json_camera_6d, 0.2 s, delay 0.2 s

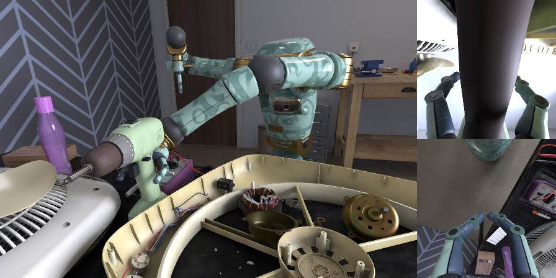R -98 -169 857, 6 95 30, 16 29 -94, 2, tips 0 -7 97, 0 6 97. L -129 73 457, -23 54 -81, 97 3 -26, 62, tips 0 36 96, 0 -36 97. Camera 323, -5 -95 -31
{"right": {"position": [-0.098, -0.169, 0.857], "rotation": [0.986, -0.100, 0.134, 0.157, 0.291, -0.944], "gripper": 0.002, "thumb": [0.000, -0.007, 0.097], "index": [0.000, 0.006, 0.097]}, "left": {"position": [-0.129, 0.073, 0.457], "rotation": [0.116, 0.841, 0.529, 0.966, 0.029, -0.259], "gripper": 0.062, "thumb": [0.000, 0.036, 0.096], "index": [0.000, -0.036, 0.097]}}

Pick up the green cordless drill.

{"right": {"position": [-0.098, -0.169, 0.857], "rotation": [0.986, -0.100, 0.134, 0.157, 0.291, -0.944], "gripper": 0.002, "thumb": [0.000, -0.007, 0.097], "index": [0.000, 0.006, 0.097]}, "left": {"position": [-0.128, 0.072, 0.457], "rotation": [0.116, 0.841, 0.529, 0.966, 0.030, -0.258], "gripper": 0.051, "thumb": [0.000, 0.030, 0.096], "index": [0.000, -0.031, 0.097]}}
